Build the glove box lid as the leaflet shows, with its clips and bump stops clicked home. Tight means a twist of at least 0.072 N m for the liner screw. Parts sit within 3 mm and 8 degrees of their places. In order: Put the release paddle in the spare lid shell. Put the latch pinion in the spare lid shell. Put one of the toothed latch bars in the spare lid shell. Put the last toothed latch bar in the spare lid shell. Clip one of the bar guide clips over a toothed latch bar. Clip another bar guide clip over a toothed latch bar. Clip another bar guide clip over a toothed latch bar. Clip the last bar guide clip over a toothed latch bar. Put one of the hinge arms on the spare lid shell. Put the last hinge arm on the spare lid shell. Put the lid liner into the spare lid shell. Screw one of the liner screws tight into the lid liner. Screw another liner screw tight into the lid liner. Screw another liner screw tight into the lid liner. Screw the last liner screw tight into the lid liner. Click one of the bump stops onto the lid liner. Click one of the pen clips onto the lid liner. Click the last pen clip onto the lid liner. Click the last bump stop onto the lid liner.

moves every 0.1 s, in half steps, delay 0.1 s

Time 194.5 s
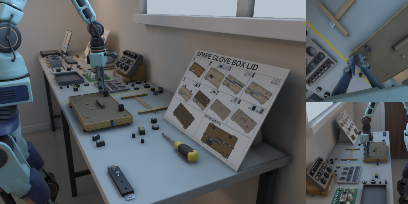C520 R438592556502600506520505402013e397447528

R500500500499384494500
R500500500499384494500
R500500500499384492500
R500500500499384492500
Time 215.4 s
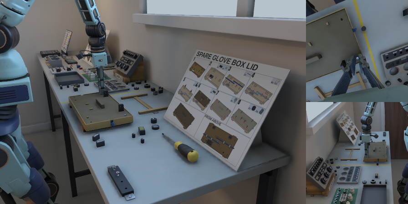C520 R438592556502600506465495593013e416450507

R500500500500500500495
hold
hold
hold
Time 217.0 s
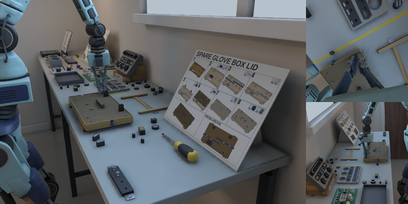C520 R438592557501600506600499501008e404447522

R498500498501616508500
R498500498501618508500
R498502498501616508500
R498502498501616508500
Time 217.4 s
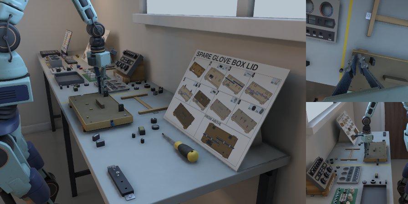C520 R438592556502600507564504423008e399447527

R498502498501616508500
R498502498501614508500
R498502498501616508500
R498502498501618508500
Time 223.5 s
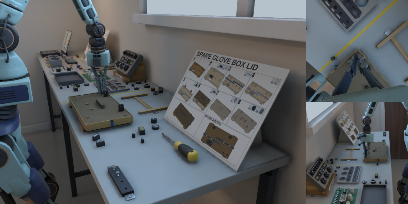C520 R438592557501600507598500478007e402447523

R498502498501614508500
R496504497501614508500
R500504502501612508500
R500504502501612508500
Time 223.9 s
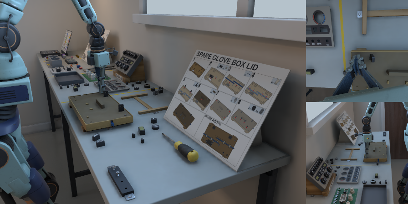C520 R438592556501600507547505412000e398447528

R500506500501610508507
R498506500501612506500
R498506500499590506500e477508533
R498506502499544504500
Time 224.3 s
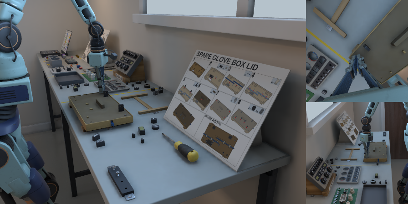C520 R438592556502600507468507406001e393448534

hold
hold
R500500500500500500500
hold
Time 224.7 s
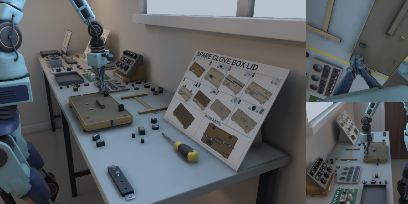C520 R438592556501600506457506410000e392448535

hold
R500502500
hold
R500502500500500500509
hold
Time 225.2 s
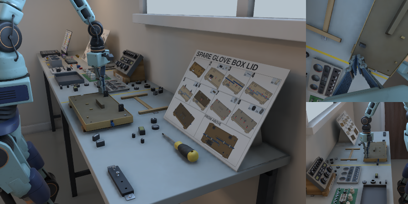C520 R438592556501600506457506410004e392448535

R498500502498510500500
R498502502495540503500
R499504504493566505500
R502504502493578505500
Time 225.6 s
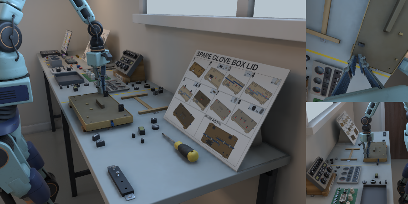C520 R438592556501600504440504420013e390450539

R500502502493570503500
R500504500496540501500
R498506500498512500500
hold
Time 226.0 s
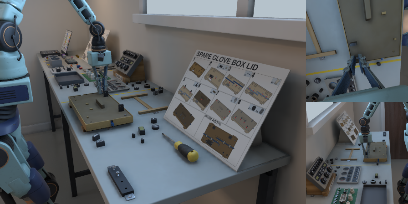C520 R438592557500600500413500451013e387452544

hold
R500504498
R500502498
hold
R500502500500500500494
R500502500500500500494
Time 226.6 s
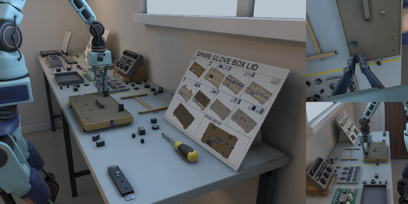C520 R438592557500600500413500451012e386452544

R502502500500498500489
hold
hold
hold
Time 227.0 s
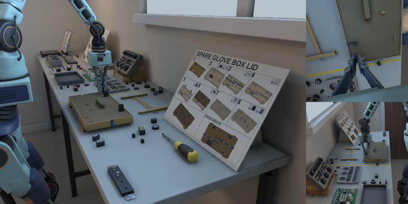C520 R438592557500600500413500451008e387452544

R500500500500502500500
R500502500500508500500
R500502500500514500500
R500502500500518500500
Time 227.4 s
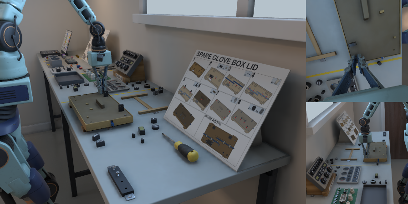C520 R438592557500600500410500456008e386452544

R500502500500518500500
R500502500500518500500
R500502500500518500500
R500502500500520500500
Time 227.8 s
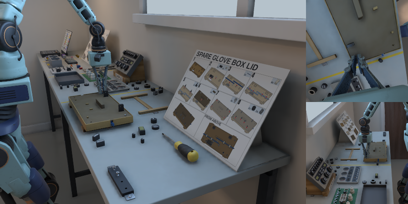C520 R438592557500600500405500468008e386453545

R500502500500520500500
R500502500500518500500
R500502500500516500500
R500502500500510500500
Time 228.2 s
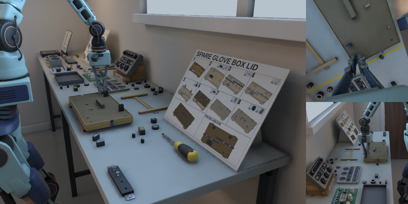C520 R438592557500600500402500482008e385453546

hold
hold
R500500500500500500510
R500498500500494500505
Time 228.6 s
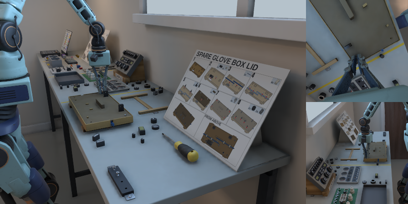C520 R438592557500600500401500483009e384453546

R500496500500464500500
R500498500500430500500
R502498500502408498500
R502498500502398498500
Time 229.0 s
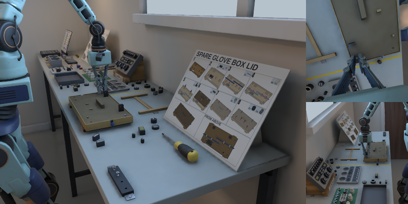C520 R439592557500600501419501442013e388451542

R500500498502394498500
R500500500502394498500
R500500500500394498500
R498500500501394496500
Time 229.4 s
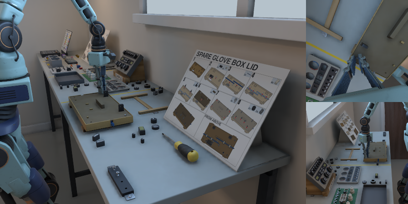C520 R439592556500600502486502401013e393449535

R500500500503392496500e518494475
R500500500503394496500
R500500500501394496500
R500500498501394496500
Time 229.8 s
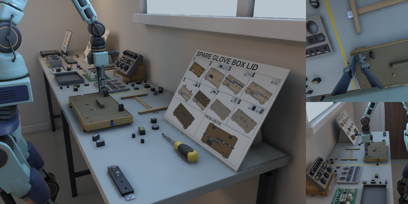C520 R438592557501600504562502422013e398447529

R500500498501392496500
R500500500501394494500
R500500500501394494500
R500500500501396494500
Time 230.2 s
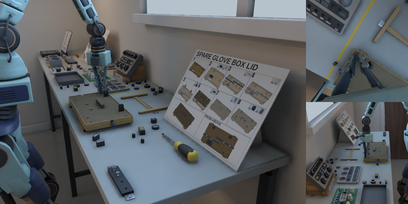C520 R438592556501600505600499493013e403447523

R500502500501404494500
R498504500501418496500
R500502500500454498500
R502502498500486498500
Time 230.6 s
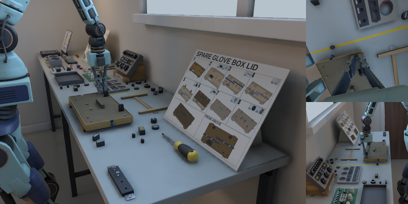C520 R438592556501600506587496548013e407447518

R500502500
hold
R500502500500500500495
hold
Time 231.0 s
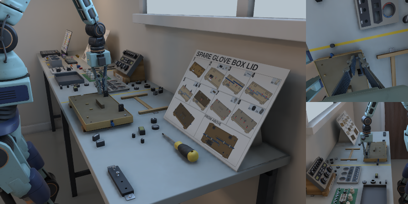C520 R438592556502600506587496549012e406447518

hold
hold
R500502500500506502500
R500502500501536504497
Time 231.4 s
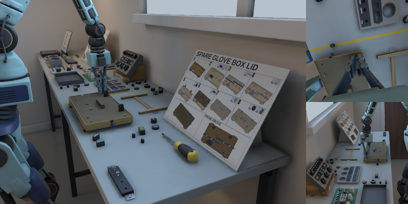C520 R438592556501600506588496548008e407447518

R500502500501568504500
R500500500501590504500
R500500500501602506500
R500500500501604508500
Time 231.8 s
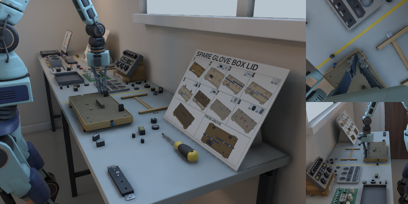C520 R438592556502600506599499488008e403447522

R500500500501604508500
R502500500501606506500
R502500500501602506500
R502500500501602506500
